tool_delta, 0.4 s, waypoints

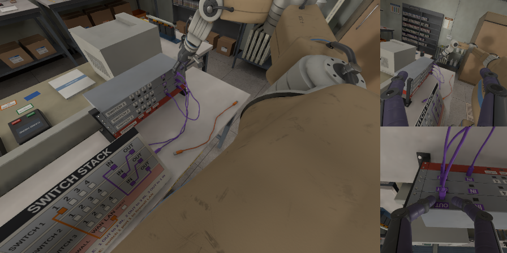R -54 388 596, -39 87 30, -62 0 -78, 27, tips 0 -22 146, 0 22 147. L -346 89 -15, 48 7 88, 85 -30 -44, 126, tips 0 75 146, 0 -74 147. Base. Head -50 56. Camera 1415, 0 83 56, 100 0 0

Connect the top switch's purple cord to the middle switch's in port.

R526560479486500475501t500500500i500500500 L500500500500500500500 B500500500
